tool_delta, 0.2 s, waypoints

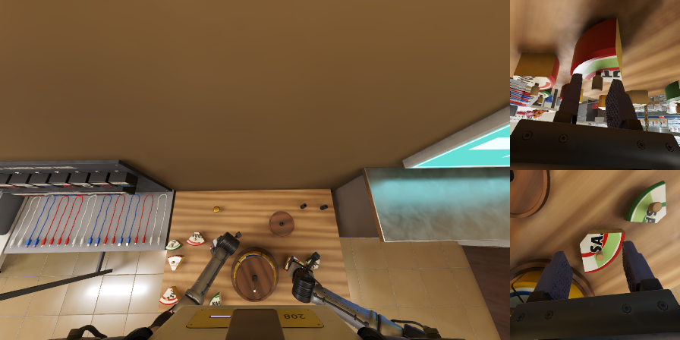R 203 898 -125, 15 95 27, 88 0 -48, 64. L -192 942 -68, -45 86 -22, 43 0 -90, 32. Base. Head 0 69. Camera 1878, 0 93 36, 100 0 0

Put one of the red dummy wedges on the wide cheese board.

R500500500 L501500503500500500469 B500500500 E499500
